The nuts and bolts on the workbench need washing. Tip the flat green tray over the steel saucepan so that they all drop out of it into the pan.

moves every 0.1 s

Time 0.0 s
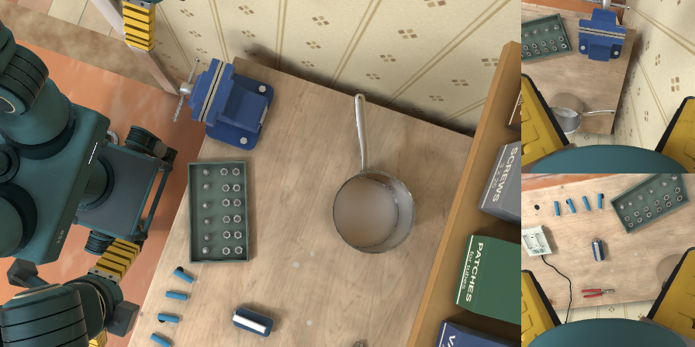C585 R446659222500600500534500594087e366633207 L462651322500600500534500594087e386632343

hold
R500503500 L500503500
R500509500e500509500 L500509500e500509500
R500517500e500518500 L500517500e500518500
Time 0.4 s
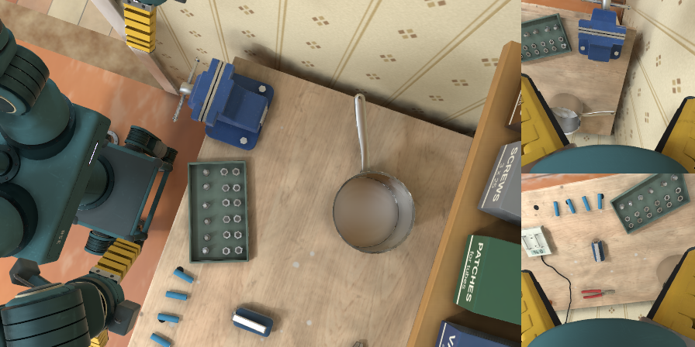C585 R446661222500600500534500594087e366634207 L462653322500600500534500594087e386633343

R500525500e500524500 L500525500e500524500
R501528500e499523499 L501528500e498523501
R500525500e499522500 L500525500e499522500
R500523500e500522500 L500523500e500522500
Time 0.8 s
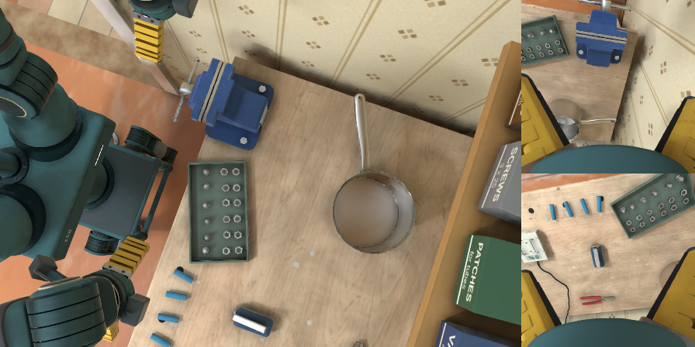C585 R446672222500600500534500594087e365643207 L462664322500600500534500594087e385642343

R500521500e500522500 L500521500e500522500
R500520500e500522500 L500520500e501522500
R500515500e501522501 L500515500e502522499
Re502514501 Le502514499
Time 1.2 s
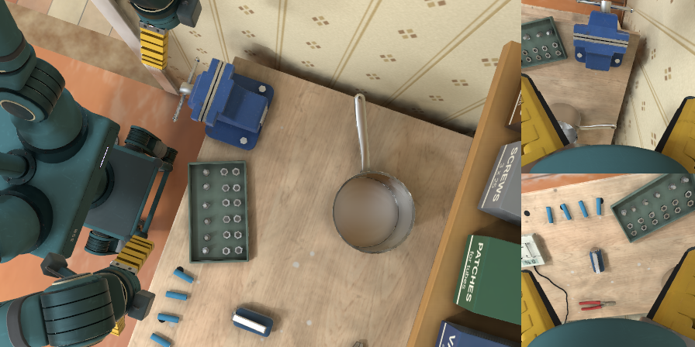C585 R446679222500600500534500594087e366652207 L462671322500600500534500594087e386651343

R500502500
L500500500
hold
hold
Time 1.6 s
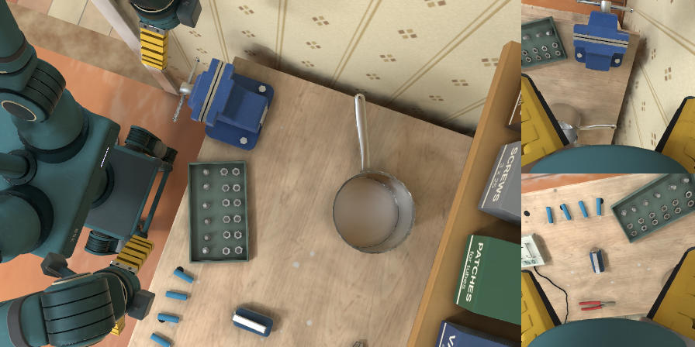C585 R446679222500600500533500594087e366653207 L462671322500600500534500594087e386652343

L499504494500501500500
R500500500 L498509486500503500500
L496516474500507500500
L495523464501509499496
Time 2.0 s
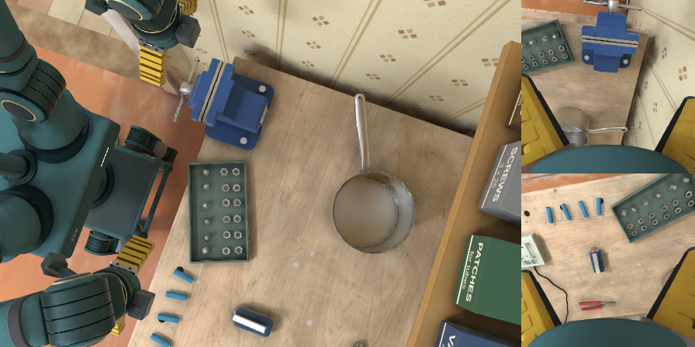C585 R446679222500600500534500594087e366653207 L461676314500600500540500592087e386652343

L493528457501511499500
L492530455500512499488
L492531454500513499500
L493531455500513499491
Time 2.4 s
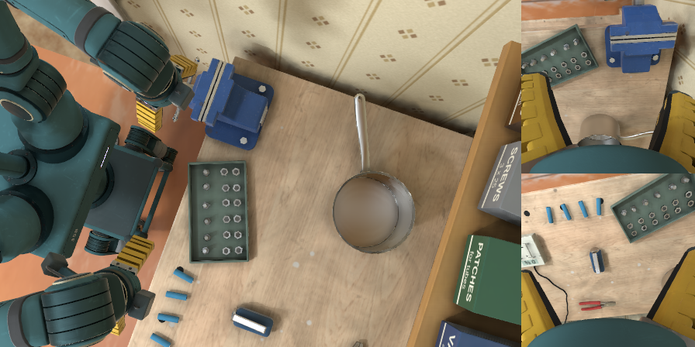C585 R446679222500600500534500594087e366653207 L458688296502600501555498584072e387652342

L493533455500513499500
L494534456500514499491
L494534457500515499500
L494536457500516499490
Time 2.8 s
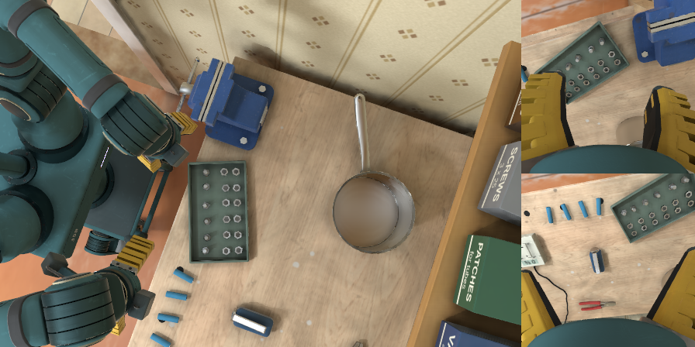C585 R446679222500600500534500594087e366653207 L455702278503600502571496571057e393652338

L493537458501516499500
L494538461501517499490
L494539463500518499500
L495540465500519499490
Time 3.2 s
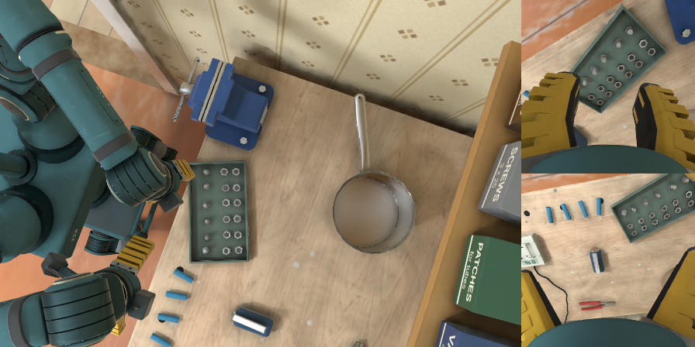C585 R446679222500600500534500594087e366653207 L453718262505600502586495552042e402653330

L495539469500519498500
L496539473500519498500
L497537479500519498500
L498537483501519499500
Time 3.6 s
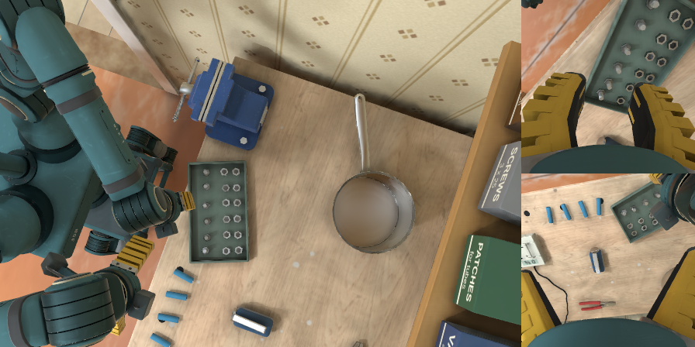C585 R446679222500600500534500594087e366653207 L451734251508600501596492526038e411656323

L498533488501518499500
L498531492500517499500
L499522496500513499500
L500515499500508499500
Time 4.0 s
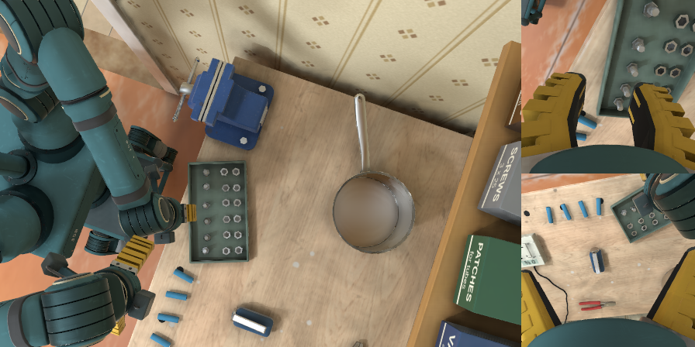C585 R446679222500600500534500594087e366653207 L451745248509600501599491505038e417659318

L501506500500504499500
hold
hold
L499506501
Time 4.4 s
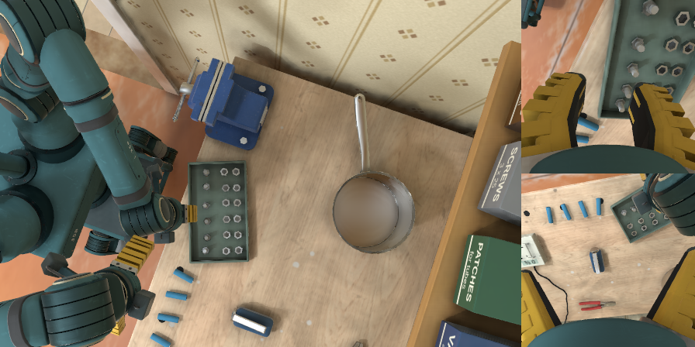C585 R446679222500600500534500594087e366653207 L451746248510600500599490503038e418659318

L499514501
L499525501
L499533501
L499536501
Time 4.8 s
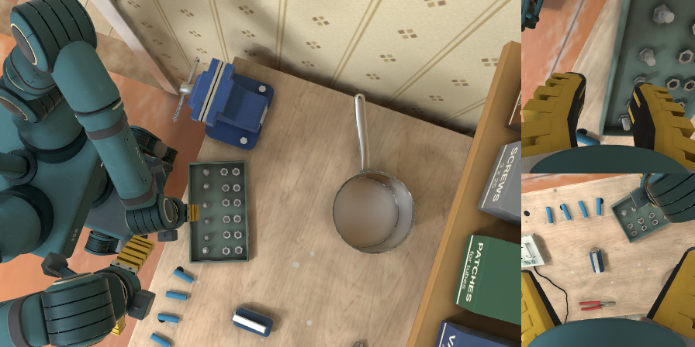C585 R446679222500600500534500594087e366653207 L450757249509600501600491503038e421661315

L499534500
L499528500
L499524500
L500517500
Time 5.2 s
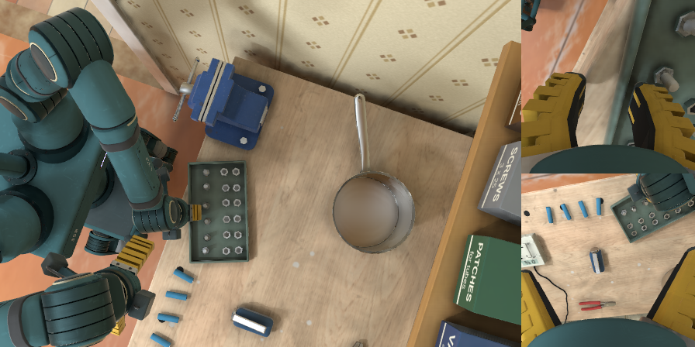C585 R446679222500600500534500594087e366653207 L450767249510600500599490503038e426664311

L499512500
L494506500500500497500
L487504501500500493500
L479503500500500489500
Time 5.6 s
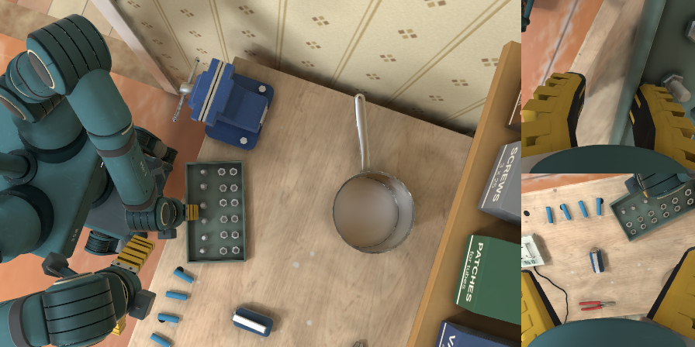C585 R446679222500600500534500594087e366653207 L447771249516599500599484503038e426664308

L472503500500500485500
L469504499501500482500e476489477
L469504499501500481500e478492473
L472505499501500481500
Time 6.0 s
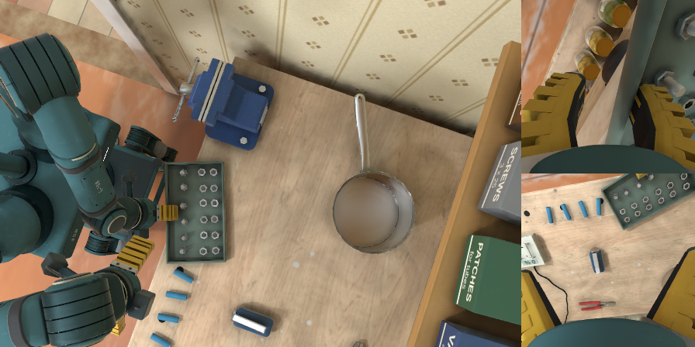C585 R446679222500600500533500594087e366653207 L435773249540592501592460503038e417660299

L476505500501500480500
L482505500501500480500
L488505500500500479500
L498505500500500481500
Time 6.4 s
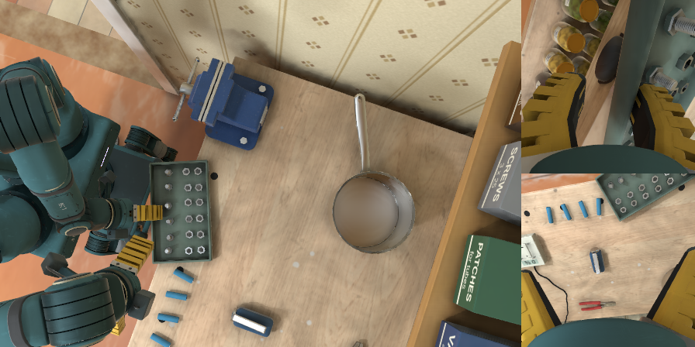C585 R446679222500600500534500594087e366653207 L428774249561579502579439502038e410660285

L505504500501500482495
L510504500501499483500
L511504500501500483500
L512503500500500483494
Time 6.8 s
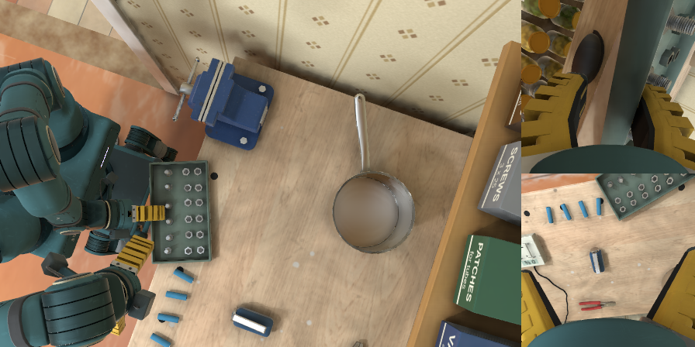C585 R446679222500600500534500594087e366653207 L432776249580559503559420502033e408666271

L512501501500500483491
L512500500500500483500
L512500500501500483500
L512500500501500482500
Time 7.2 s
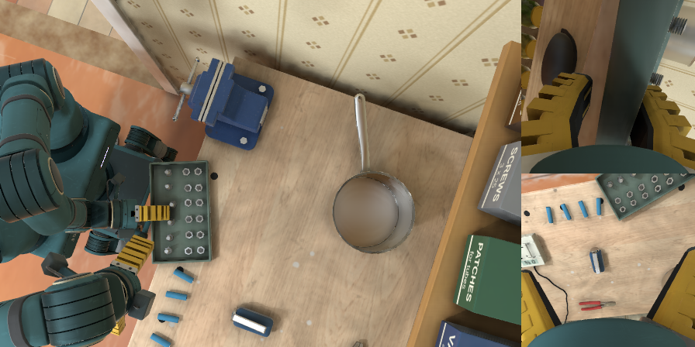C585 R446679222500600500534500594087e366653207 L437776249591542503542409501029e406673260

L511500501501500482484
L507497501501500482500
L503496500501500483500
L500497500500500488500
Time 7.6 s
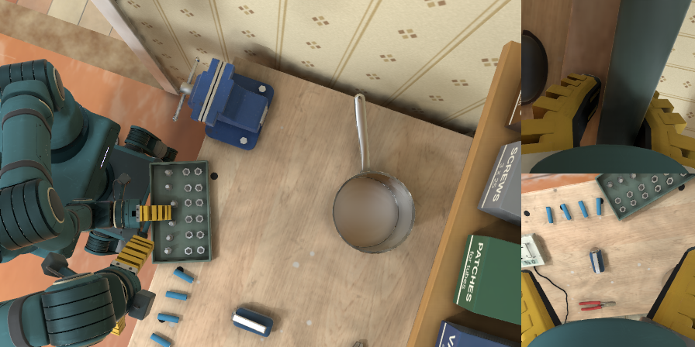C585 R446679222500600500534500594087e366653207 L440775249599515503515401500015e402683249

L499498500
hold
L500500500500500500484
hold
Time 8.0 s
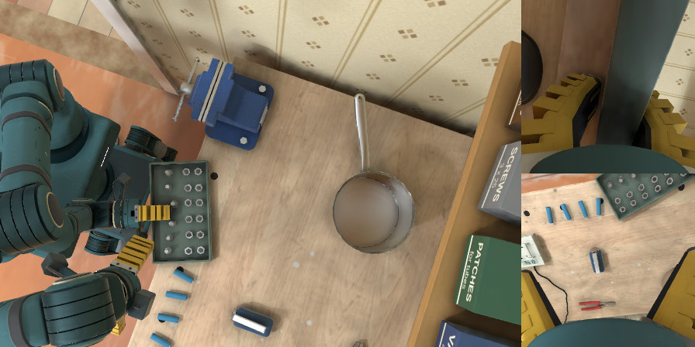C585 R446679222500600500534500594087e366653207 L439775249599513503513401501015e401685247

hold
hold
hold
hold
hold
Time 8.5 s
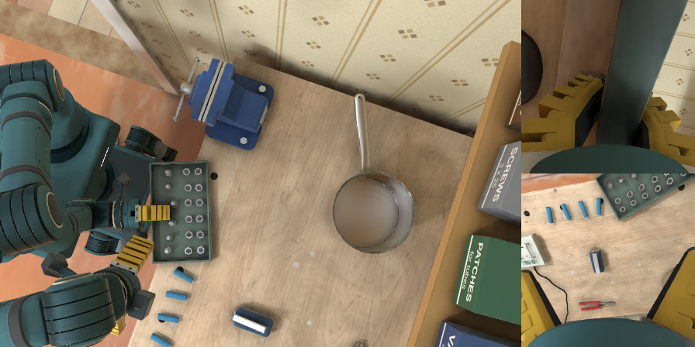C585 R446679222500600500534500594087e366653207 L439775249599513503513401501004e401685247

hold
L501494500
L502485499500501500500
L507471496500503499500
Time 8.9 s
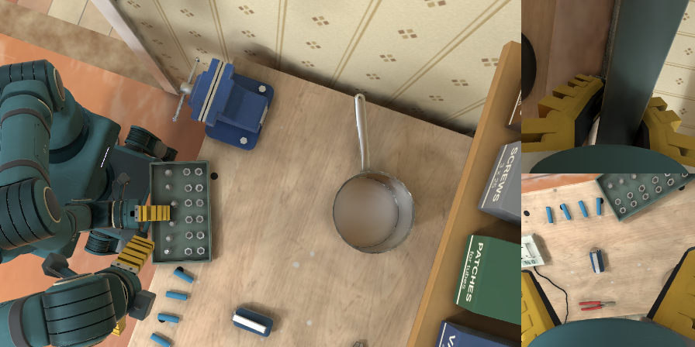C585 R446679222500600500534500594087e366653207 L440773249599514502514401500004e401682249

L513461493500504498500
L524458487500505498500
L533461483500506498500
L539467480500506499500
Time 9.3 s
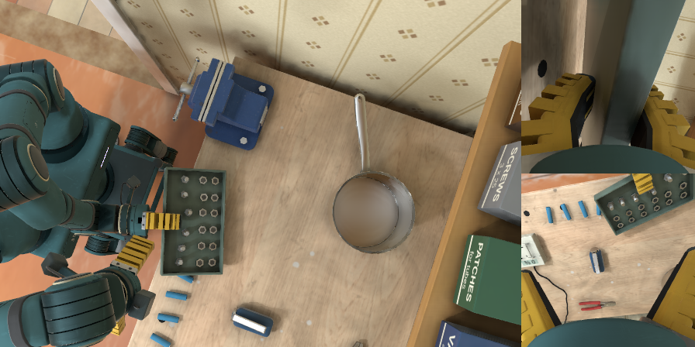C585 R446679222500600500534500594087e366653207 L450756243599512495512401499026e402669264

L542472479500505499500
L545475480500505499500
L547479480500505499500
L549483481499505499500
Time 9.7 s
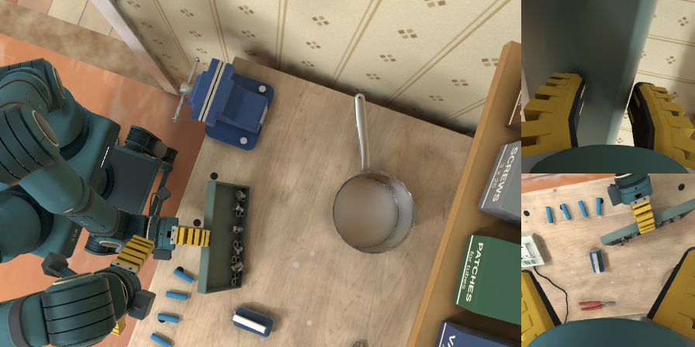C585 R446679222500600500534500594087e366653207 L469746235599512488512401498036e407664274

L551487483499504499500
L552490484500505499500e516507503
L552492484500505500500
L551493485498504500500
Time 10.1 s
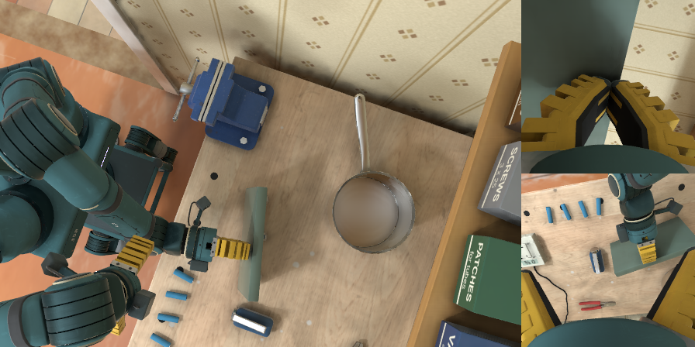C585 R446679222500600500534500594087e366653207 L490741229598511483510401499000e414666277

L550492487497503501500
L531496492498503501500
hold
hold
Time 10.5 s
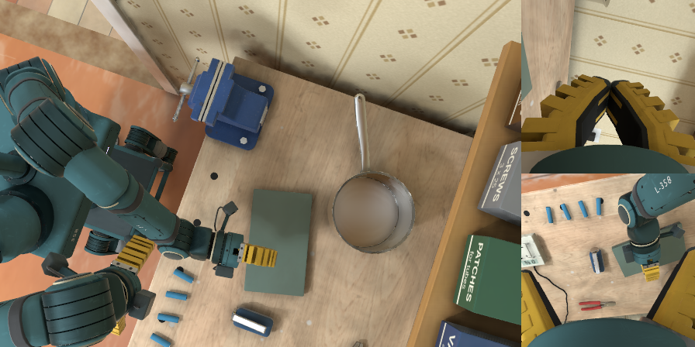C585 R446679222500600500534500594087e366653207 L501739226597511479511401501000e419669278

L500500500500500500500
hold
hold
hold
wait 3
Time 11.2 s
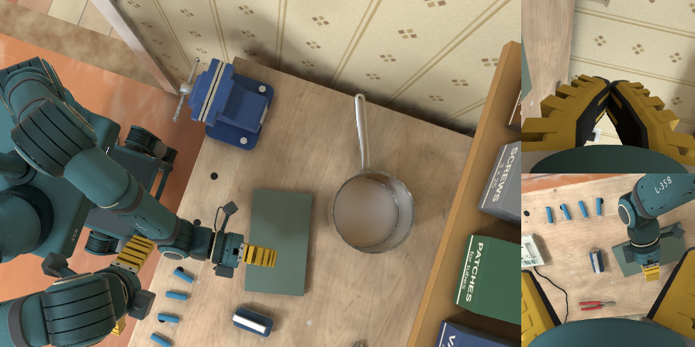C585 R446679222500600500534500594087e366653207 L501739226597511480511401501000e419669278

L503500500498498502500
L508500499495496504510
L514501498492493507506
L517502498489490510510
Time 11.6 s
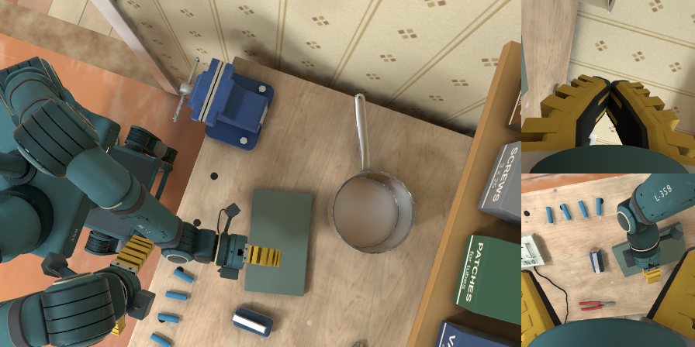C585 R446679222500600500534500594087e366653207 L504740226598515484516402507000e420670277

L518502498488489511500
L518502499488489511505
L517503499488489511500
L516503498488489511515
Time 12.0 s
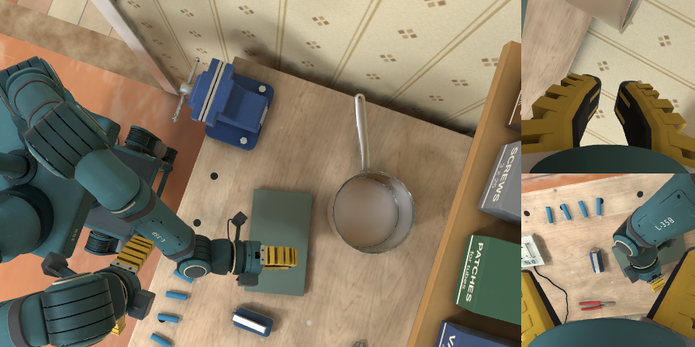C585 R446679222500600500534500594087e366653207 L510740225596526494527407525015e423673277

L514504498488490511500
L513505498488490511505
L513506499488489511500
L512506498488489511504
